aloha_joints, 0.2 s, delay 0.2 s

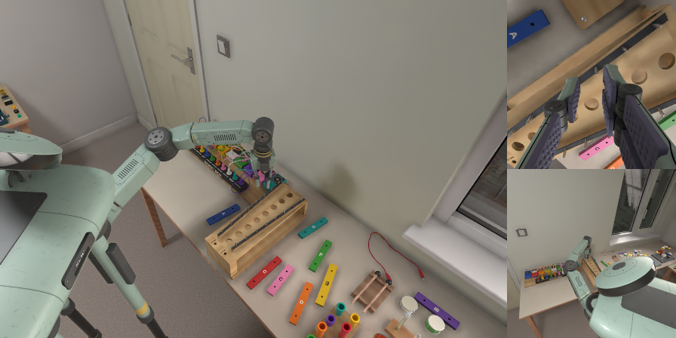R joints 27 108 87 65 75 100 -107, 520 -541 211, 0 0 -100, 22 -98 0, 22. Torso joints 574. Base. Camera -329 -573 1108, 71 6 -70, 7 -100 -1
[0.475, 1.884, 1.519, 1.141, 1.301, 1.748, -1.867, 0.19, 0.574, 0.000, 0.000, 0.000]

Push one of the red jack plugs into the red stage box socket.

[0.477, 1.884, 1.520, 1.139, 1.301, 1.748, -1.867, 0.19, 0.574, -0.050, -0.065, 0.000]
